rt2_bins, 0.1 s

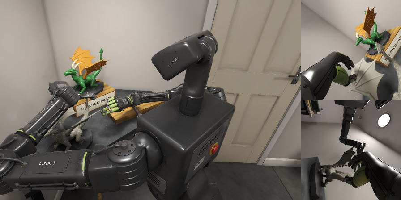R 492 -10 140, 35 89 -28, -55 45 70, 33, tips 15 23 124, 23 71 125, 6 71 126, -10 40 66, -21 39 59. L 590 153 250, 55 6 -83, -79 38 -49, 21, tips 16 -28 124, 24 -65 125, 7 -65 125, -10 -40 66, -22 -39 60. Base. Camera -201 431 771, 55 -62 -55, -71 -70 8

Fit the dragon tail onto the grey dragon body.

0 119 122 128 128 128 128 168 128 128 128 128 128 128 128 128 128 128 128 128 128 128 128 128 128 128 128 128 128 197 128 128 128 128 128 128 128 128 128 128 128 128 128 128 128 128 128 128
